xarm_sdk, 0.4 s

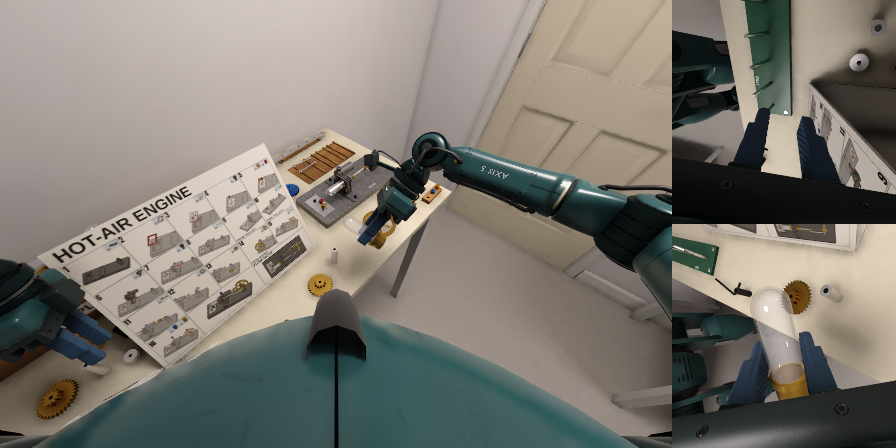R 442 -61 158, -32 55 -77, 88 -12 -46, 30. L 214 367 174, -21 -29 -93, 81 47 -33, 28. Base. Head 0 50. Camera 106 0 594, 64 0 -77, 0 -100 0
right.set_servo_cartesian([441.5, -61.2, 157.8, -149.1, -26.6, 67.0])
right.set_gripper_position(228)
left.set_servo_cartesian([214.3, 367.2, 173.9, -160.3, 7.9, 123.0])
left.set_gripper_position(213)
base.move(0.0, 0.0, 0.0)
head.move(0.1, 50.1)

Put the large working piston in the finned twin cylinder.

right.set_servo_cartesian([441.6, -61.1, 157.9, -149.1, -26.7, 67.0])
right.set_gripper_position(1)
left.set_servo_cartesian([201.3, 399.0, 134.4, -167.1, 0.1, 136.5])
base.move(0.1, -0.2, 0.0)
